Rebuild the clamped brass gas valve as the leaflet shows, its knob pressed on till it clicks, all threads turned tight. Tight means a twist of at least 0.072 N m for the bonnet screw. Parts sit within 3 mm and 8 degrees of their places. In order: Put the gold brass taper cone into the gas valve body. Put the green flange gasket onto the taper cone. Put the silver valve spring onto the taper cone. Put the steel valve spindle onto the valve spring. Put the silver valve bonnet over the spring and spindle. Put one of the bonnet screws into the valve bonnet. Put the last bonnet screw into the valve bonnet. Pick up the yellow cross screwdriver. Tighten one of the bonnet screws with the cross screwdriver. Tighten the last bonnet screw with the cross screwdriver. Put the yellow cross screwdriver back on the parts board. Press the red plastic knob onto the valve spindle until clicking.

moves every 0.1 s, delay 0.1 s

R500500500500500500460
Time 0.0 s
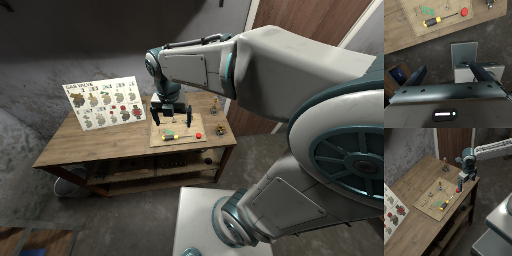C550 R478596333500600500600500494110e534519267

R502504506500500500460
R504511516500499500460
R506519528500498500470
R508525538500497500500
R509529544500497500500
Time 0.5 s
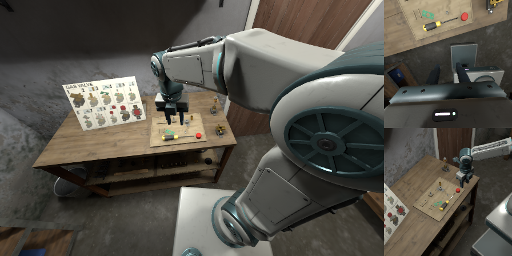C550 R480601341500600500600500496040e531520271

R510531547500497500500
R511532547500496500500
R511531547501496500500
R511531547501496500500
R510531548501497500500
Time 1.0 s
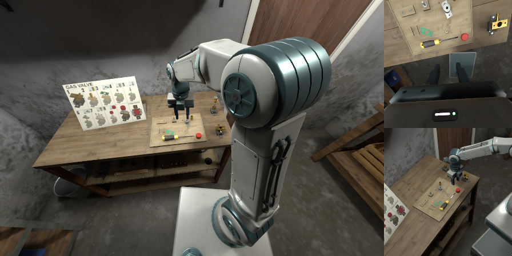C550 R485618366500600499600500502040e520526293

R511532548500497500500
R511532548501497500500
R511532547501496500500
R510531547501496500500
R510531547500497500500
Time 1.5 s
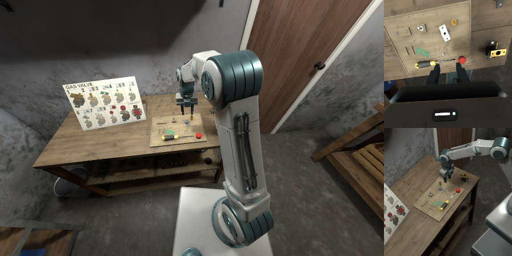C550 R490634390500600499600500508040e515538315

R510532547501497500500
R510532545501497500500
R509531541501497500500
R507529531
R504526520501498500500
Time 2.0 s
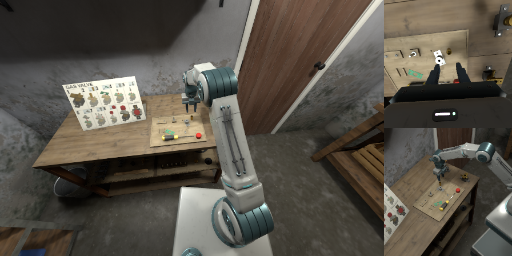C550 R495650411500600499599500513040e514555333

R501519510
R500513504
R500507500
hold
hold
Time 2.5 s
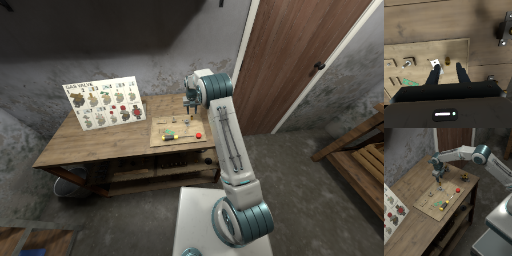C550 R496656414500600500599500514040e514559337

hold
hold
R499505499
R499511499
R499516498
R500517499
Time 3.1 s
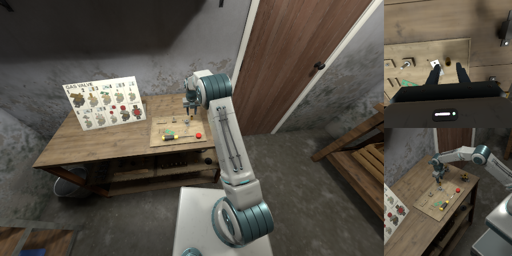C550 R495659413500600500599500514040e514559337

R500515499
R500511500
R500505500
hold
hold
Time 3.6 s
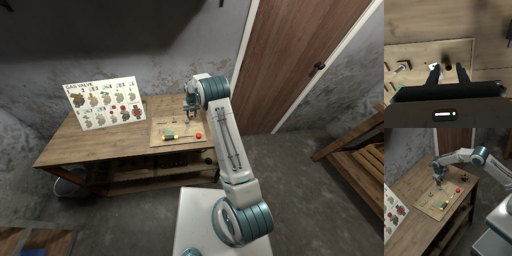C550 R495664413500600500599500514040e513562339

R500500500500500500473
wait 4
R501500500500500500494
hold
hold
R500500500
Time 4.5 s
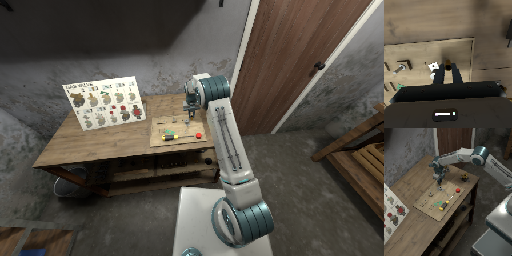C550 R495664413500600500599500514017e513562339

R500498500
R501488500
R502476498
R509465494
R517462489
R529466483
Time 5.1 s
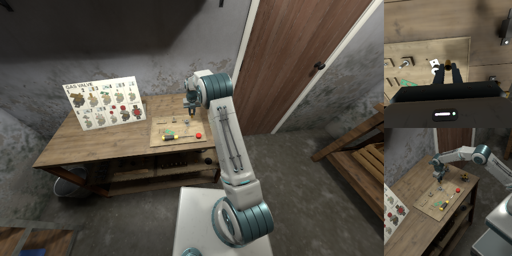C550 R497654412500600501599500514017e516554334

R538474478
R545483474
R548488472499499500500
R549494471
R549497471
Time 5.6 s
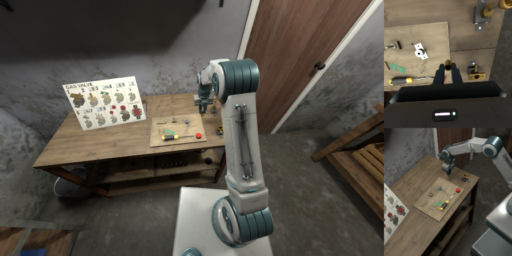C550 R518644400500600500599500515017e527541323

R548502471
R546506473
R539512477
R529516483e508498498
R517514490
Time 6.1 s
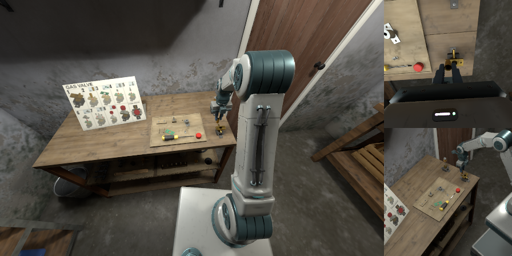C550 R539647387500600500599500515017e535536317

R507510495500500500500
R502504499
hold
hold
R500500500
